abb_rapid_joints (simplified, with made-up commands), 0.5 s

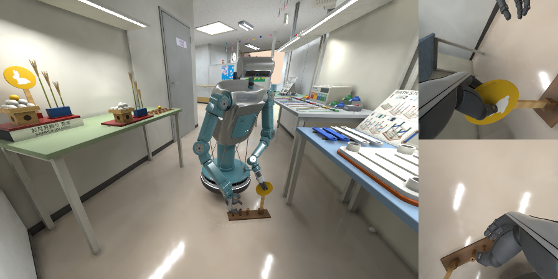R joints 20 28 -33 66 -127 40 -80, 385 -226 231, 15 81 -56, -10 -55 -83, 40, tips 15 19 124, 21 74 126, 4 74 125. L joints 36 8 -88 67 -44 -63 68, 399 34 271, 29 36 -88, -83 56 -4, 3, tips 16 -36 124, 22 -55 125, 5 -55 125. Torso joints 18. Base. Camera 911 -845 1036, -75 55 -37, 59 81 -1
T_ROB_R: MoveAbsJ [20.0,28.5,-32.6,65.6,-126.8,39.9,-80.2], v10, fine, tool0;
T_ROB_R: g_MoveTo 40.0;
T_ROB_R: Set_thumb [15.2,19.2,124.2];
T_ROB_R: Set_index [21.3,74.0,125.6];
T_ROB_R: Set_middle [4.3,74.5,125.3];
T_ROB_L: MoveAbsJ [36.1,8.4,-88.4,67.4,-43.5,-62.6,67.7], v10, fine, tool0;
T_ROB_L: g_MoveTo 3.3;
T_ROB_L: Set_thumb [15.9,-36.4,124.2];
T_ROB_L: Set_index [21.8,-54.6,125.2];
T_ROB_L: Set_middle [4.6,-54.8,124.9];
Set_torso [17.9];
Set_base [0.0,0.0,0.0];

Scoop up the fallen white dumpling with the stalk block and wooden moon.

T_ROB_R: MoveAbsJ [20.0,28.5,-32.6,65.5,-126.7,39.9,-80.2], v10, fine, tool0;
T_ROB_R: g_MoveTo 39.5;
T_ROB_R: Set_thumb [15.0,19.0,124.0];
T_ROB_R: Set_index [21.3,73.8,125.1];
T_ROB_R: Set_middle [4.1,74.3,125.5];
T_ROB_L: MoveAbsJ [36.3,8.7,-88.2,66.6,-43.6,-61.6,68.4], v20, fine, tool0;
T_ROB_L: g_MoveTo 0.0;
T_ROB_L: Set_thumb [18.7,-59.5,115.0];
T_ROB_L: Set_index [20.0,-39.8,118.5];
T_ROB_L: Set_middle [4.0,-47.8,121.9];
